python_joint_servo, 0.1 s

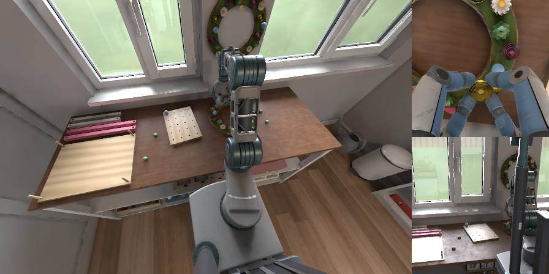R joints 12 -6 28 87 0 64 -61, 648 -86 901, 0 0 -100, 59 81 0, 26, tips 0 -22 157, 24 0 157, 0 23 157, -21 0 158. Torso joints 529. Base. Camera 10 148 1490, 56 -12 -82, -21 -98 0
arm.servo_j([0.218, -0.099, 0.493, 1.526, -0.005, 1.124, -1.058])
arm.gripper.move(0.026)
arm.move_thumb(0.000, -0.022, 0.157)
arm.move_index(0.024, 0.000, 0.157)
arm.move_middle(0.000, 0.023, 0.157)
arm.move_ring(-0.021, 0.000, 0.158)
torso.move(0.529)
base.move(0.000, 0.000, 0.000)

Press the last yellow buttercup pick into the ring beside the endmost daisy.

arm.servo_j([0.284, -0.070, 0.555, 1.428, 0.002, 1.158, -1.157])
arm.gripper.move(0.011)
arm.move_thumb(0.000, 0.000, 0.144)
arm.move_index(-0.012, 0.000, 0.135)
arm.move_middle(0.000, -0.010, 0.136)
arm.move_ring(0.014, 0.000, 0.135)
